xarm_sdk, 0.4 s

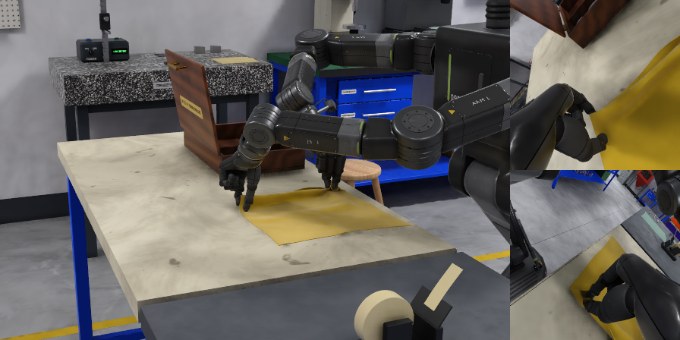R 354 -116 25, -3 9 -100, -30 95 9, 0, tips 13 35 125, 19 49 125, 6 45 63, -10 43 56, -22 42 51. L 588 -93 14, 11 2 -99, -3 100 1, 14, tips 16 -28 123, 15 -69 124, 6 -44 69, -10 -40 61, -21 -40 55. Base. Camera 1103 1321 535, -34 -90 -28, -93 36 0
right.set_servo_cartesian([354.2, -116.1, 25.5, 174.7, -0.1, -162.3])
right.set_gripper_position(0)
right.move_thumb(13.4, 35.3, 124.9)
right.move_index(18.9, 48.7, 125.0)
right.move_middle(6.4, 45.1, 62.9)
right.move_ring(-9.9, 42.8, 55.8)
right.move_little(-22.1, 41.9, 51.2)
left.set_servo_cartesian([588.4, -92.9, 14.3, 179.2, 6.2, -178.3])
left.set_gripper_position(122)
left.move_thumb(15.8, -27.8, 123.0)
left.move_index(15.4, -69.0, 124.1)
left.move_middle(6.4, -44.0, 68.6)
left.move_ring(-9.7, -40.4, 60.5)
left.move_little(-21.3, -39.6, 54.9)
base.move(0.0, 0.0, 0.0)

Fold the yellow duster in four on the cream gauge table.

right.set_servo_cartesian([352.4, -120.6, 25.3, 173.9, -0.2, -162.3])
right.move_thumb(16.2, 50.1, 120.3)
right.move_index(19.4, 36.2, 119.8)
right.move_middle(6.5, 44.4, 63.4)
right.move_ring(-9.9, 42.9, 55.5)
right.move_little(-21.5, 41.2, 52.0)
left.set_servo_cartesian([588.4, -95.2, 13.1, 179.1, 6.2, -178.3])
left.set_gripper_position(138)
left.move_thumb(14.9, -26.6, 124.0)
left.move_index(15.4, -71.1, 125.2)
left.move_middle(6.5, -44.0, 70.3)
left.move_ring(-9.6, -40.6, 62.0)
left.move_little(-21.0, -39.3, 56.4)
